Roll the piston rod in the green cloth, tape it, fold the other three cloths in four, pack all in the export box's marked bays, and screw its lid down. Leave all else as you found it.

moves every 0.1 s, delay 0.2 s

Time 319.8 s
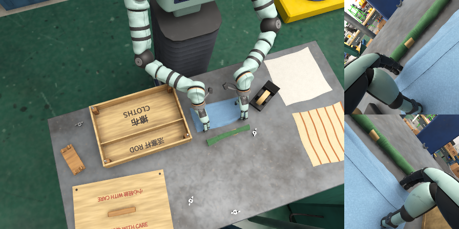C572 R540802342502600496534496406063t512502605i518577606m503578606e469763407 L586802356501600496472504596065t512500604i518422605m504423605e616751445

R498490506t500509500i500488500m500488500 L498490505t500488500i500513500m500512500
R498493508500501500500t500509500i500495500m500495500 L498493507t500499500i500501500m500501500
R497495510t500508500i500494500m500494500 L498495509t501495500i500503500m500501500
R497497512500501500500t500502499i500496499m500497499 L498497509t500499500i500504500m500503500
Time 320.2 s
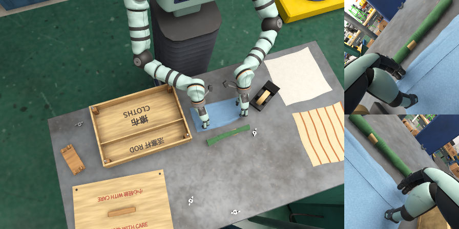C572 R539799343502600496534496406038t512512605i518563606m503563606e467763407 L585799358501600496472505596036t512485604i518436605m504437605e617751446

R496499512500501500500t500501500i500497500m500497500 L497498509t500496500i500505500
R496499511500501500500t500502500 L497499510500501500500t500499500i500502500m500502500
R496499511500501500500t501507499i500497500m500499500 L497499509t500495499i500503499m500501499
R497498511500501500500t500502500i500499500 L497499509t500499500i500501500m500501500
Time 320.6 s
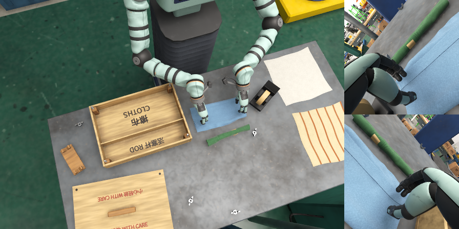C572 R538798348502600496533496406029t512517605i518559605m503559605e465765410 L584798362501600496472505596031t513483604i518440605m504440605e619752449

R497499511500501500500i500501500m501500500 L497498509t500498500i500502500
R497499511500501500500i500502500 L498499509t500495500i500504500m500502500
R496499511500501500500t500499500m500501500 L498499509t500499500i500500501m500501500
R496498511500501500500 L498499509500501500500i500499500
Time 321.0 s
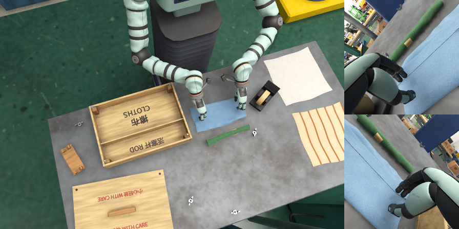C572 R536798352502600496531495405026t513520605i518558605m504559605e464768414 L583798365501600496473505596028t513481604i518441605m504440605e619753451

R498498508 L498498507
R499499505500501500500 L498499505
R499499503
hold
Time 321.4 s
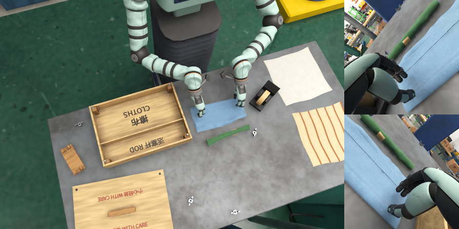C572 R535798356502600496530495405027t513519605i518559605m503560605e463769416 L582798368501600496474505596026t513480604i518441605m504441605e620754453

hold
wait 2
R499500501 L499500501
R499502501 L499502501e501498498
R500505501 L500504501
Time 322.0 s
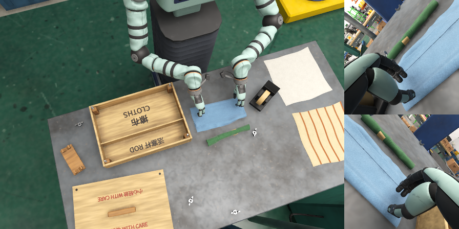C572 R535798357502600496530495405027t513519605i518559605m503560605e463769416 L582798368501600496474505596026t513480604i518441605m504441605e620754453

R500506501 L500506501
R500506501 L500507502499500500500
R499507501501500501500 L500507502
R499505501 L500504501
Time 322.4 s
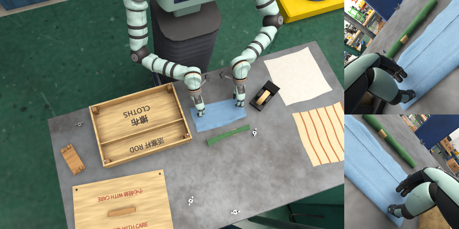C572 R535802356502600496529495405027t513519605i518559605m503560605e463770417 L582802369501600495474505596026t513480604i518441605m504441605e620754454

R500502501 L499502500
Re498498497
hold
hold
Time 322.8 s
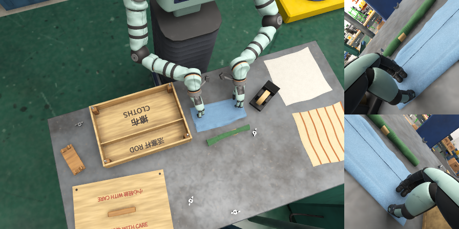C572 R535803357501600497530497405027t512520604i518559605m503560605e463769416 L582803369501600495474505596027t512480604i518441605m504441605e620755454

Rt500502500i500497500m500497500 Lt501498500i500503500m500502500
Rt500505500i500495500m500495500 Lt501496500i500505500m500504500
Lm500505500
Ri500495500m500495500 Li500505500m500505500
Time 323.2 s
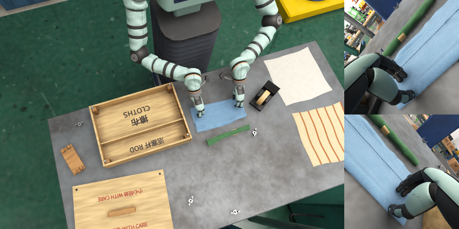C572 R535803357501600497530497405024t512521604i518557605m503557605e463769416 L582803369501600495474505596024t512479604i518443605m504443605e620755454

Rt500504500i500495500m500495500 Lt500497500i500505500m500505500
Ri500495500m500495500 Lt500497500i500505500m500505500
Rt500504500i500494500m500495500 Li500505500m500505500
Rt500504500i500494500m500495500 Lt500497500i500505500m500505500
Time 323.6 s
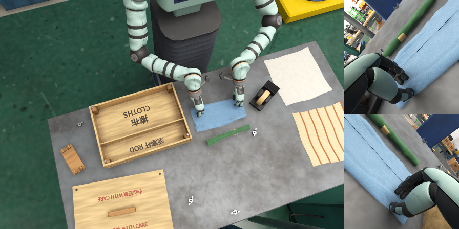C572 R535803357501600497530497405013t512525604i518551606m503551605e463769416 L582803369501600495474505596014t512476604i518450605m504449605e620755454

Rt500505500i500494500m500495500 Lt500497500i500505500m500505500
Rt500505500i500493500m500494500 Lt500496500i500506500m500505500
Rt500506500i500493499m500494500 Lt500496500i500506499m500505500
Rt500507499i500493498m500494499 Lt500495500i500507499m500505500
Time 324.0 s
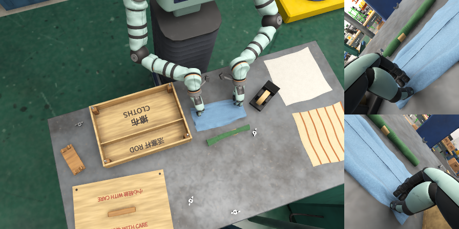C572 R535803357501600497530497405004t512528605i518545606m503545606e463769416 L582803369501600495474505596007t512474604i518454606m504455605e620755454

Rt500507499i499494498m500494499 Lt500494500i500506498m500505500
Rt500508499 Lt500494500m500505500
Rt501506498i499497499m500498499 Li500503499
Rt501511496i499493497m501497498 Lt501493498m500502499
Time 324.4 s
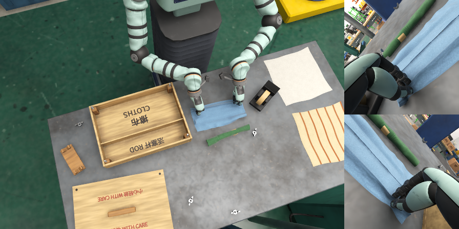C572 R535803357501600497530497405000t512530605i518542605m503541606e463769416 L582803369501600495474505596001t512472605i518459605m504459606e620755454

Rt501514495i499491496m501495497 Lt501488497i499506498m500504498
Ri499492497 Lt501486495i499507497m500504497
hold
Rm500496498 Li499507497m501505498
hold
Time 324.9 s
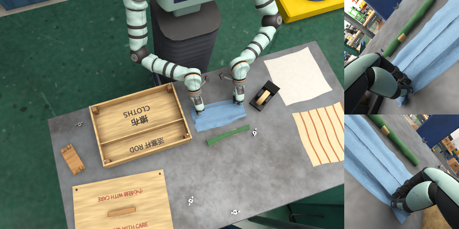C572 R535803357501600497530497405000t512530605i518542605m504541605e463769416 L582803369501600495474505596000t512472605i518460605m503460606e620755454

hold
R499500499 Lt501486496
L500501500
hold
hold
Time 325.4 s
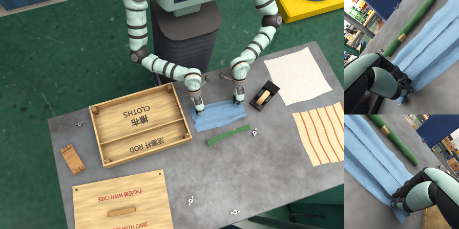C572 R535803357501600497530497405000t512530605i518541605m503541605e463769416 L582803368501600495474505596000t513472605i519460605m504460606e620755454

hold
L500501500
R500500499
L500500500
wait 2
L500500500
hold
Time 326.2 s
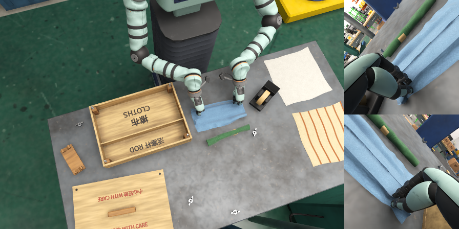C572 R535803356501600497530497405000t512530605i518541605m503541605e463769416 L582803368501600495474505596000t513472605i519460605m504460606e619755453

R499499500
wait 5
R500495499499500499500 L501496499499500499500
R501489498498499499500 L501490498
R501483496497499499500 L501483498498500500500
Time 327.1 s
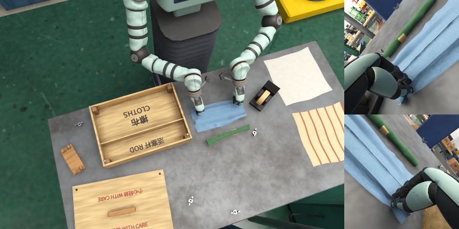C572 R535802356502600496530496405000t512530605i518541605m503541605e463769415 L582802368502600494474506596000t513472605i519460605m504460606e619755453

R501478496497499499500 L501478497498500500500
R502477495497499499500 L501476496498500499500
R502477494497499499500 L501476496498500499500
R502477492497498499500 L502478495497500499500
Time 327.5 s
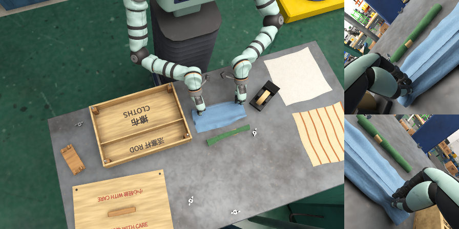C572 R536794353503600492531492405000t512530605i518541605m503541605e463768414 L583794366502600492474509596000t512471605i519460605m504460606e621753452

R502478492497498499500 L502478494497500499500e505491494
R503478492497498499500 L502478494497501499500
R503478491497499499500e502491488 L502478495497501499500
R502478491497499499500 L502478495497500500500
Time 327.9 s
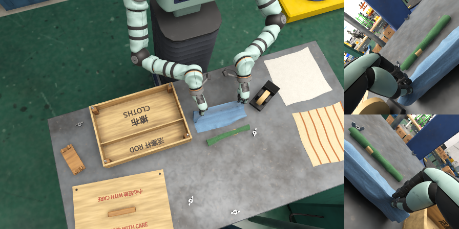C572 R538784349505599487534486407000t512530605i518541605m503541605e464766410 L584784363504599487475514596000t512471605i519460605m504460606e623749450

R502479492497498499500 L501479495497500500500
R502484495 L501484496498501499500t501486496
R501489497499499500500 L501489498
L500494500499500500500
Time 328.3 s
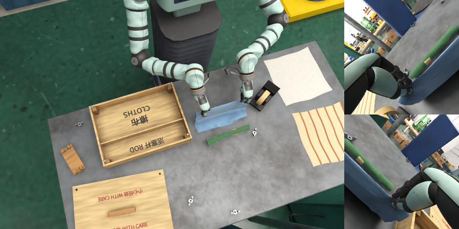C572 R539777345506599485535483408000t512530605i518541605m503541605e465762406 L585777360504599484476517595000t512471605i519460605m504460606e624747448

Li498507497
Lm500506497
hold
R500498500 L500499500
R501499498 L501499498
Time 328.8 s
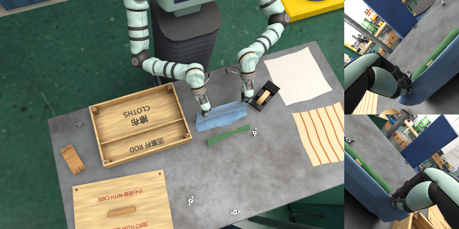C572 R539776345506599484536483408000t512530605i518541605m503541605e465762406 L585776360504598483476518595000t512471605i519460605m504460607e624746448

R501499495 L501499496
R502500492499501500500 L502500492500499500500
R503501489 L503501490
R504501488 L504501489
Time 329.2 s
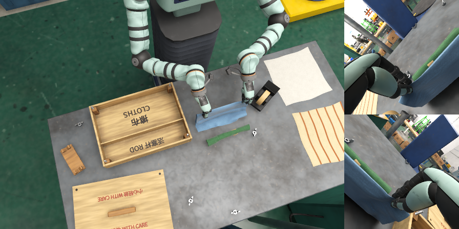C572 R540776342506598484535482408000t512530605i518541605m503541605e466761404 L586776358504598483475517595000t512471605i519460605m504460607e623746447

R504501489500501500500 L504501490
R503503491 L503503491500499500500
R502506493 L502506494
R501508497 L500508498
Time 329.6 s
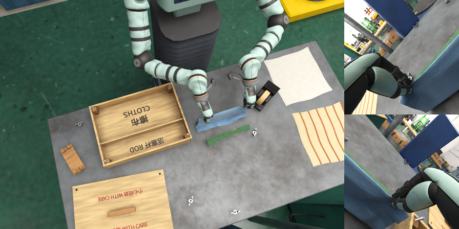C572 R542778337506599484534483408000t512530605i518541605m503541605e469759402 L588778353504599483474517595000t512471605i519460605m504460607e621745444

R500510502 L499510502
R498510506499500499500 L498510506499500500500
R497509509 L497509509
R496508511 L497508510499500499500
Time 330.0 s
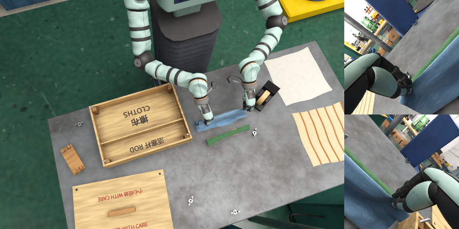C572 R542783337506598483534482408000t512530605i518541605m503541605e468760403 L587783353504598483474518595000t512471605i519460605m504460607e621747445

R496507511499500500500 L497507510498500499500
R496508511 L496508510e502504506
R496508511499500499500 L496508510
R496508511 L497508510499500500500
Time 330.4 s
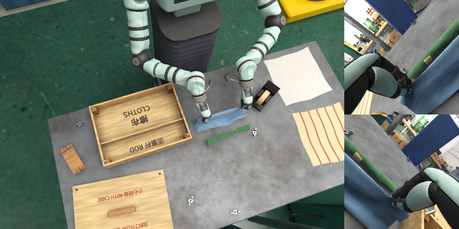C572 R540787341507598482534481408000t512530605i518541605m503541605e465763407 L586787357505598481474520595000t512471605i519460605m504460607e621750449

R497507511499500500500 L497508511
R497508511499500500500e493503505 L497507511
R497508511499500500500 L497507510499500499500
R496508511499500499500 L497508510498500499500
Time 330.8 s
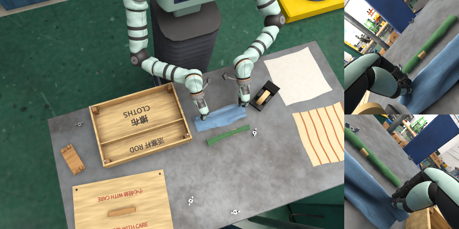C572 R539791346507598481534479408000t512530605i518541605m503541605e462766410 L585791361505598480474521594000t512471605i519460605m504460607e621752452

R496507511498500499500 L496508510498500500500
R496508511 L496507510498500500500
R496507511498500500500 L497507510
R496507511498500499500 L497508510498500499500
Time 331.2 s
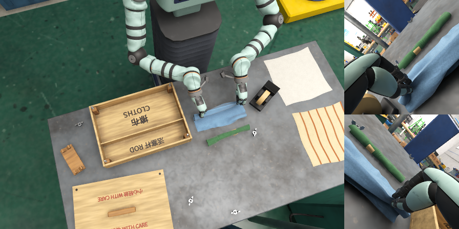C572 R537795350508597478534477409000t512530605i518541605m503541605e459768414 L583795365506597477474523594000t512471605i519460605m504460607e621755456

R497507511 L497507510
R498506509499500500500 L498505508499500500500
R498503505499500500500 L499503505
hold
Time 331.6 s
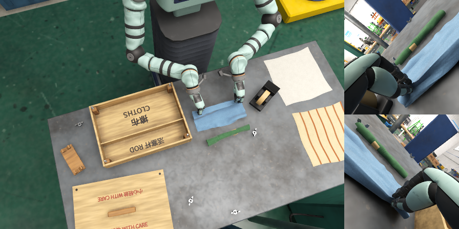C572 R536798354509597476533475409000t512530605i518541605m503541605e457770418 L582798369507597475474526593000t512471605i519460605m504460607e621758460

R500499501
hold
hold
hold
hold
